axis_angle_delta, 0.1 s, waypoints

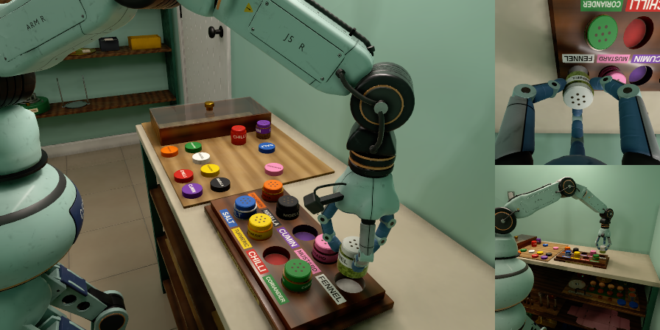R 473 -428 100, 0 -1 -100, 50 87 0, 41, tips 0 -28 145, 25 14 145, -25 14 146. Base. Camera 136 -768 494, 36 81 -47, 91 -40 0

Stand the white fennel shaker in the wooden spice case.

position: 0.0 -0.1 -1.3; rotation: 0.33 -0.85 -0.42 0.3; gripper: 2.7; thumb: 0.0 1.8 -0.7; index: -2.4 -1.4 -1.2; middle: 2.4 -1.4 -1.2
base: 0.0 0.0 0.0
